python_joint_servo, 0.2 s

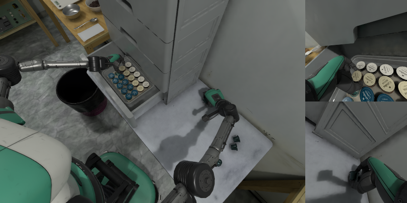R joints 70 17 -53 24 104 -48 -82, 716 -182 26, 24 12 -96, 53 81 24, 11, tips 15 28 124, 16 66 125, 6 44 71, -10 40 63, -21 39 57. L joints 80 64 -96 97 35 -43 91, 597 310 58, 19 -20 -96, -90 -42 -9, 23, tips 15 -21 124, 15 -73 125, 7 -44 65, -10 -42 57, -22 -41 52. Torso joints 234. Base. Camera 235 -205 850, 33 28 -90, 60 -80 -3
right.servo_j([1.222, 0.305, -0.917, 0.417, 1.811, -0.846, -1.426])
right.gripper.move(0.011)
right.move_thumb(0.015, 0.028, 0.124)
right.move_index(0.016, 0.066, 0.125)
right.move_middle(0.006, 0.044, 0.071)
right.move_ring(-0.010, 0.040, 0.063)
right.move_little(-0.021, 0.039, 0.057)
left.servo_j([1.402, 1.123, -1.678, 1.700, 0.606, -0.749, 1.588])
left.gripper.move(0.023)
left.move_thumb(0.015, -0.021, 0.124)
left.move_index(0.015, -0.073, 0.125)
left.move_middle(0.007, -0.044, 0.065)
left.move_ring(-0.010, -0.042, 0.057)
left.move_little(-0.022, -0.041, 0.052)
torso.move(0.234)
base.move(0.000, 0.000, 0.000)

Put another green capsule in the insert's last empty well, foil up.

right.servo_j([1.175, 0.419, -0.954, 0.661, 1.762, -0.820, -1.260])
right.gripper.move(0.000)
right.move_thumb(0.016, 0.038, 0.121)
right.move_index(0.016, 0.055, 0.122)
right.move_middle(0.006, 0.044, 0.068)
right.move_ring(-0.010, 0.040, 0.061)
right.move_little(-0.020, 0.039, 0.056)
left.servo_j([1.409, 1.130, -1.674, 1.712, 0.616, -0.759, 1.579])
left.gripper.move(0.027)
left.move_thumb(0.015, -0.018, 0.124)
left.move_index(0.015, -0.076, 0.125)
left.move_middle(0.007, -0.044, 0.071)
left.move_ring(-0.010, -0.040, 0.064)
left.move_little(-0.021, -0.038, 0.056)
